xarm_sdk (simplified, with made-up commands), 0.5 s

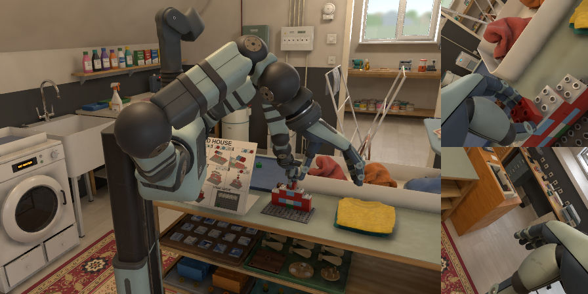R 435 -358 441, 0 0 -100, 100 0 0, 81, tips 13 -10 103, 18 89 104, 3 90 105, -11 90 102. L 433 339 113, 0 1 -100, -39 -92 -1, 26, tips 14 -20 104, 20 -59 105, 6 -59 104, -8 -36 47. Base. Camera 311 -975 701, -12 94 -31, 99 12 -2
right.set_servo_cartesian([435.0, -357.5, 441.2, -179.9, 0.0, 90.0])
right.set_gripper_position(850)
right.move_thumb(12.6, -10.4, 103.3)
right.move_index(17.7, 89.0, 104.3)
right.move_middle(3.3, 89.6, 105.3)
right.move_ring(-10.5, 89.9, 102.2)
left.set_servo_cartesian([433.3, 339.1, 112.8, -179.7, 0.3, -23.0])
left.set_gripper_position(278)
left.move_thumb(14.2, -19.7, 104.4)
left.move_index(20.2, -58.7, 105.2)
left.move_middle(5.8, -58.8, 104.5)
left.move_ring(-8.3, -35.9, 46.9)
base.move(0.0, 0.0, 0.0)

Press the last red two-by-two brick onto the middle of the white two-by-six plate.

right.set_servo_cartesian([435.1, -357.4, 441.2, -179.9, 0.1, 90.0])
left.set_servo_cartesian([433.4, 339.9, 106.0, -179.7, 0.4, -23.0])
left.set_gripper_position(115)
left.move_thumb(15.6, -47.0, 94.9)
left.move_index(18.1, -43.9, 101.1)
left.move_middle(4.1, -47.0, 100.7)
left.move_ring(-8.2, -35.9, 46.8)
base.move(-0.1, 0.0, 0.0)
